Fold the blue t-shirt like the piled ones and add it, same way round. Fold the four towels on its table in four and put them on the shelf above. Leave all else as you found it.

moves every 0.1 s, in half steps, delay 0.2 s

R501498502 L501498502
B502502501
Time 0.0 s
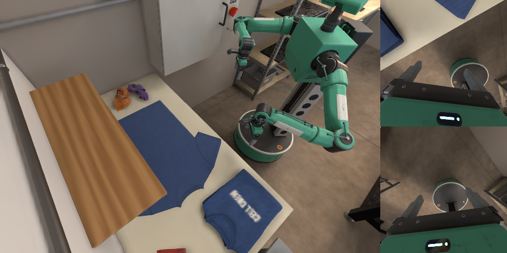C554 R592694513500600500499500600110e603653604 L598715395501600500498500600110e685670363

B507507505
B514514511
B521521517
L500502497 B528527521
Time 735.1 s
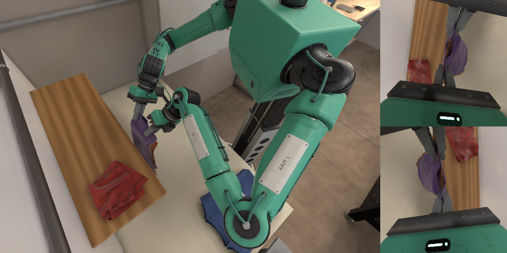C554 R451641360467578447440439448004e473626478 L466641342436575485560561551006e541615268

hold
hold
hold
hold
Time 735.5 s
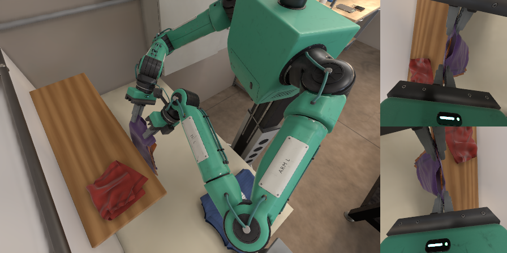C554 R451641360467578447440439448004e473626478 L467641342435575485560562551006e541615268

hold
hold
hold
R504498502500500500500 L504498502500500500500
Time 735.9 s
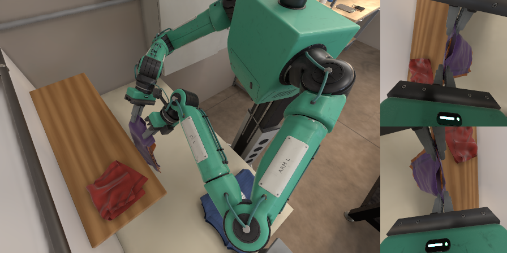C554 R451641359467578447440439448004e473626477 L466641341436575485560562551006e541615268

hold
hold
hold
R498496501 L501498502
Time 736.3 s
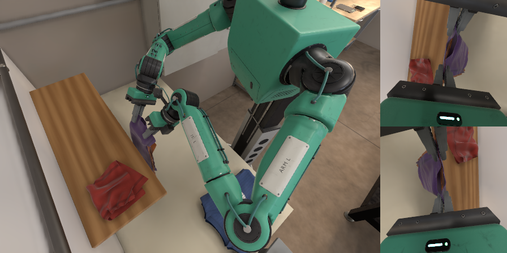C554 R451641360468578447440440448004e473626477 L466641341436575485560562551006e541615267

hold
hold
hold
hold
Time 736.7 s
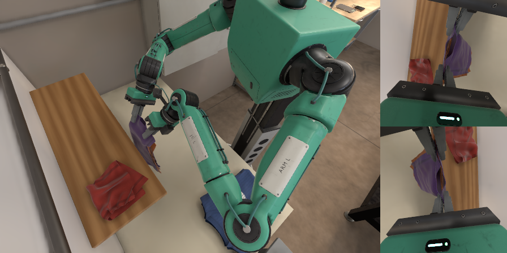C554 R451641359467578447440439448004e473626477 L466641342436575485560562551006e541615268

hold
hold
hold
hold
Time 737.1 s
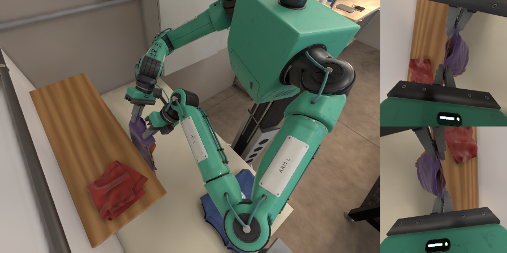C554 R451641359467578447440439448004e473626477 L466641342436575485560562551006e541615268

hold
hold
R488498518 L488498518
R474498536500500497500 L474500536500500497500
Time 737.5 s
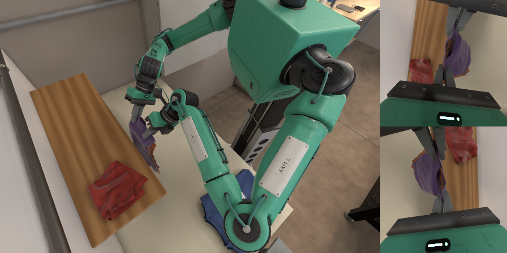C554 R451641359467578447440439448004e473626477 L466641342436575485560562551006e541615268

R467500546 L468500545501500494500
R467500546500500497500 L468498545
R469498542502502496500 L469498542502500496500
R471496538502502496500 L468498538502500496500
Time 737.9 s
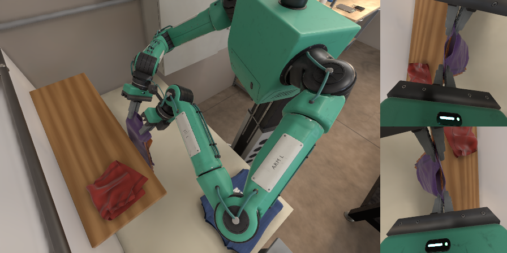C554 R445641366469579447439440448004e473624485 L460642348438577486562560551006e533616275

R469498529503500493500 L465498527504500495500
R464500519504500492500 L463498517504500492500
R462498498504500492500 L462498498504502492500
R460498479504500495500 L460498479505502494500
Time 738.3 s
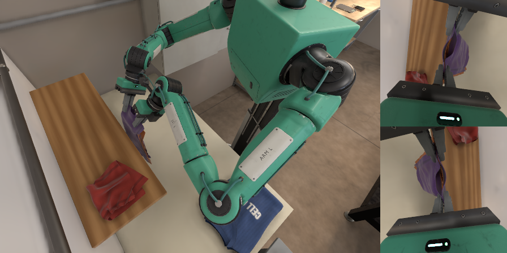C554 R438641374472581448436444448004e473621490 L452642356441579487564556552006e526616282

R461498469505500496500 L461498469505500496500
R462498468505500496500 L462496468505500496500e497484492
R462496468503500498500 L462496468503500498500
R463494470 L462494468503500498500
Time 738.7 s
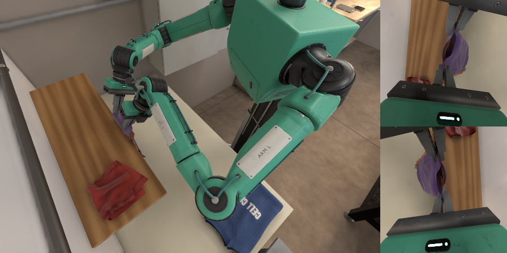C554 R428641370476584451434449446004e469618482 L443642352444582490567552554006e525613282

R462488471502502499500 L463488470
R465482471 L466480470502500499500
R466476470502500499500 L468476469
R467472472502500499500 L467472472502500499500
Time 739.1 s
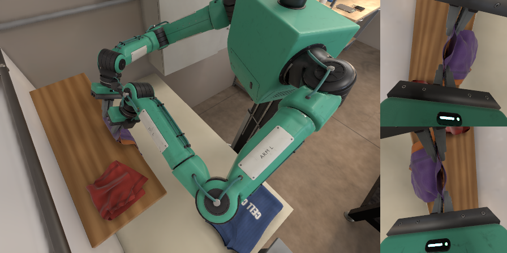C554 R420640363477585452432451445004e466615472 L434640345446584492568549555006e524610280

R467470475502500499500 L468470473
R468470473502500499500 L468470473502500499500
R467470472 L467470472
R466470473 L467468472
